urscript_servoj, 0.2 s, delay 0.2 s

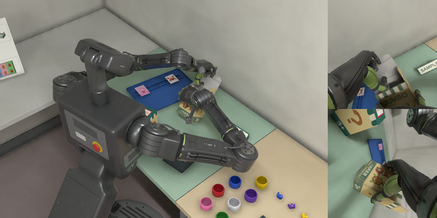R joints 64 55 -68 125 65 -48 -33, 457 -101 136, 59 4 -80, -2 100 3, 96, tips 16 -13 123, 21 105 124, 4 101 126, -13 100 122, -28 105 102. L joints 76 1 -65 88 34 -88 64, 544 -117 210, 13 -14 -98, -97 17 -16, 28, tips 16 -17 106, 16 -77 107, 6 -43 74, -10 -41 64, -22 -39 59. Torso joints 364. Base. Camera -682 -845 1396, 57 45 -69, 61 -79 -2
servoj([1.1130, 0.9675, -1.1925, 2.1877, 1.1302, -0.8350, -0.5714]) # right
rq_move(0) # right
set_thumb([0.016, -0.013, 0.123]) # right
set_index([0.021, 0.105, 0.124]) # right
set_middle([0.004, 0.101, 0.126]) # right
set_ring([-0.013, 0.100, 0.122]) # right
set_little([-0.028, 0.105, 0.102]) # right
servoj([1.3269, 0.0247, -1.1340, 1.5346, 0.5852, -1.5350, 1.1169]) # left
rq_move(181) # left
set_thumb([0.016, -0.017, 0.106]) # left
set_index([0.016, -0.077, 0.107]) # left
set_middle([0.006, -0.043, 0.074]) # left
set_ring([-0.010, -0.041, 0.064]) # left
set_little([-0.022, -0.039, 0.059]) # left
set_torso([0.364])
set_base([0.000, 0.000, 0.0000])

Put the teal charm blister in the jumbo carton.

servoj([1.1011, 0.9683, -1.1901, 2.2077, 1.0498, -0.8250, -0.5564]) # right
rq_move(26) # right
set_thumb([0.016, -0.001, 0.126]) # right
set_index([0.021, 0.097, 0.126]) # right
set_middle([0.004, 0.094, 0.127]) # right
set_ring([-0.013, 0.099, 0.122]) # right
servoj([1.3626, 0.1220, -1.0515, 1.6215, 0.6848, -1.6038, 1.0343]) # left
set_index([0.016, -0.077, 0.108]) # left
set_middle([0.006, -0.044, 0.074]) # left
set_ring([-0.010, -0.040, 0.066]) # left
set_little([-0.021, -0.039, 0.059]) # left
set_base([0.000, 0.000, 0.0005])
